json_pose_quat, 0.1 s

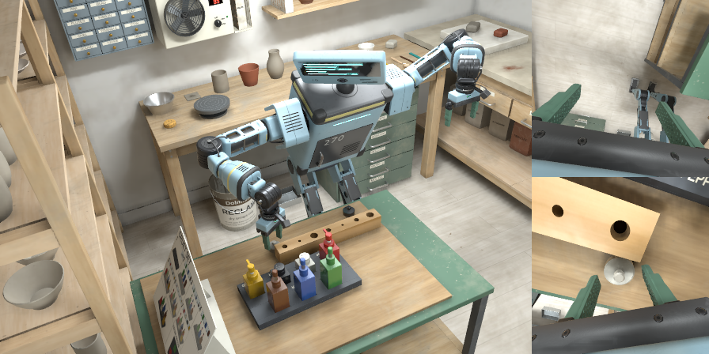R 412 -472 53, -1 -1 -100, 50 -87 0, 61. L 368 364 278, 0 0 -100, 0 -100 0, 110. Base. Camera 1616 -870 1238, -77 26 -58, 38 92 -10
{"right": {"position": [0.412, -0.472, 0.053], "rotation": [0.003, 0.966, 0.260, -0.005], "gripper": 0.061}, "left": {"position": [0.368, 0.364, 0.278], "rotation": [0.000, -1.000, 0.000, 0.000], "gripper": 0.110}, "base": [0.000, 0.000, 0.000]}

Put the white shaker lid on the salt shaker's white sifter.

{"right": {"position": [0.412, -0.471, 0.030], "rotation": [0.002, 0.966, 0.260, -0.004], "gripper": 0.021}}
